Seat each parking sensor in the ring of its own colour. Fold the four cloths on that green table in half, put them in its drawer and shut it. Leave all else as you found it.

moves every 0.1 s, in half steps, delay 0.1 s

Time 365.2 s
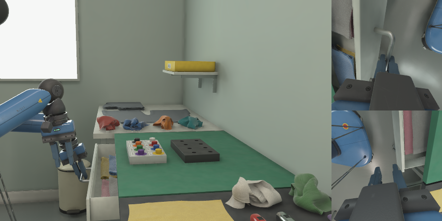C509 R422585498514599503597486518030e364552439 L422619560534594506408535484010e324549545

L553498511502498486500
L547498510503498488500
L542498509502498489500
L536498508501498492500
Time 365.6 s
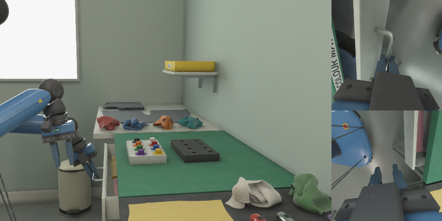C509 R422585498514599503597486518030e364552439 L433619562543590507411544485010e331550546

L530498507
L528498507
L522498506
L516498505
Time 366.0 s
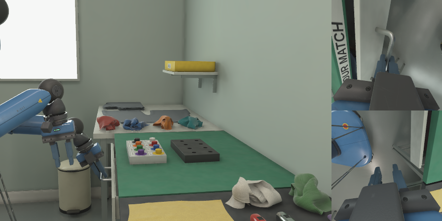C509 R422585498514599503597486518030e364552439 L440619563546588508413547485010e336551547

L514498505
L512498506
L511498504
L508498504
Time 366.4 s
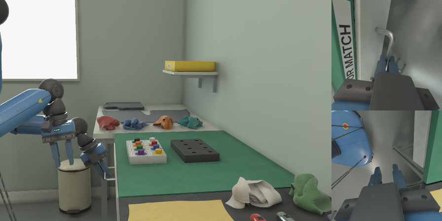C509 R422585498514599503597486518030e364552439 L444619564546588508413547485010e339551547

hold
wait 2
L502498503
L505498504
L505498504
